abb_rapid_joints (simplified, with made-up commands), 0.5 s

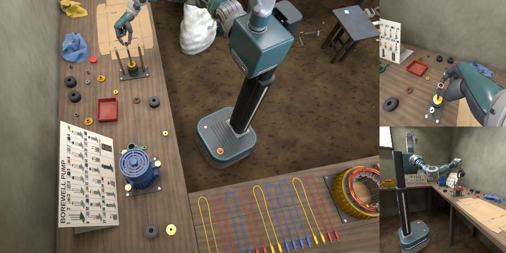R joints -8 68 25 106 82 -65 32, 494 -398 1048, 13 48 -87, 96 -27 -1, 5, tips 15 33 125, 16 62 126, 6 45 64, -10 43 57, -21 41 52. Torso joints 725. Base. Camera 678 564 2036, -22 -37 -90, -88 47 3
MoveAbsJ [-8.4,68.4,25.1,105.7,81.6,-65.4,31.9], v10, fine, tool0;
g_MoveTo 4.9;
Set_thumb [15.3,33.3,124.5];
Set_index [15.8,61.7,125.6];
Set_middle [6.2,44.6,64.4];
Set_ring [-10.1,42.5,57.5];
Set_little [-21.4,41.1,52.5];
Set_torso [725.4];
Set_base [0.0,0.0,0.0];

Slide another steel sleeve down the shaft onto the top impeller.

MoveAbsJ [-9.5,65.3,22.2,105.4,78.7,-61.9,30.4], v80, fine, tool0;
g_MoveTo 0.0;
Set_thumb [17.2,39.3,122.5];
Set_index [16.8,54.7,123.6];
Set_middle [6.2,44.6,65.4];
Set_ring [-10.2,43.5,56.9];
Set_little [-21.6,41.8,51.8];
Set_base [0.0,-0.1,0.0];
